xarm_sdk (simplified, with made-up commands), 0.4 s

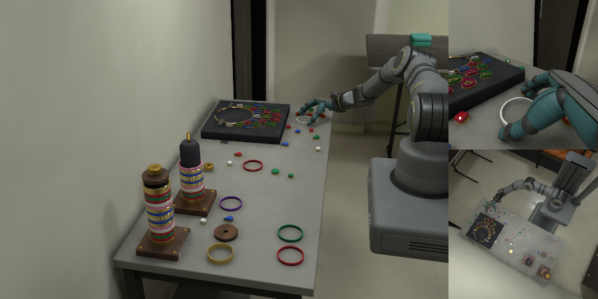R 373 -531 17, 69 27 -67, 44 -89 10, 67, tips 13 -1 105, 18 79 106, 3 80 106. Base. Camera 262 980 709, 23 -85 -48, -97 -24 -4
arm.set_servo_cartesian([373.0, -530.7, 17.1, 171.8, -47.6, 32.1])
arm.set_gripper_position(711)
arm.move_thumb(13.4, -0.6, 105.0)
arm.move_index(17.6, 79.2, 105.7)
arm.move_middle(3.2, 79.5, 105.6)
base.move(0.0, 0.0, 0.0)

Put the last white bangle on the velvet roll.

arm.set_servo_cartesian([374.3, -530.5, 13.5, 171.8, -47.6, 32.1])
arm.set_gripper_position(584)
arm.move_thumb(12.7, 6.7, 105.1)
arm.move_index(17.6, 73.7, 105.8)
arm.move_middle(3.3, 75.6, 105.6)
base.move(0.1, 0.0, 0.0)
